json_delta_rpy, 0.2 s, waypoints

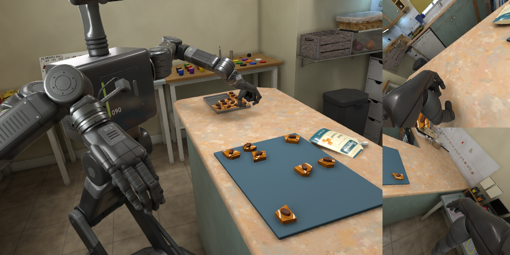R 399 -267 1133, 0 0 -100, 100 0 0, 96, tips 15 -12 123, 21 106 124, 4 106 125, -13 107 122, -28 104 102. L 201 574 962, 0 1 -100, -56 -83 -1, 18, tips 17 -23 107, 17 -70 108, 6 -43 74, -10 -40 66, -21 -39 60. Base. Camera 781 -538 1458, -58 69 -42, 79 60 -10

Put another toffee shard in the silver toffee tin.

{"right": {"position": {"x": 0.0, "y": 0.3, "z": -0.1}}, "left": {"position": {"x": 40.2, "y": -62.0, "z": 0.4}, "rotation": {"roll": -0.7, "pitch": -0.3, "yaw": -12.5}, "thumb": {"thumb_x": -0.1, "thumb_y": 0.0, "thumb_z": 0.0}, "index": {"index_x": 0.1, "index_y": -0.9, "index_z": -0.1}, "middle": {"middle_x": -0.2, "middle_y": -0.2, "middle_z": -0.3}, "ring": {"ring_x": -0.1, "ring_y": -0.1, "ring_z": 0.1}, "little": {"little_x": 0.4, "little_y": 0.0, "little_z": 0.1}}, "base": {"forward": -0.1, "left": 0.0, "turn_left": 0.0}}
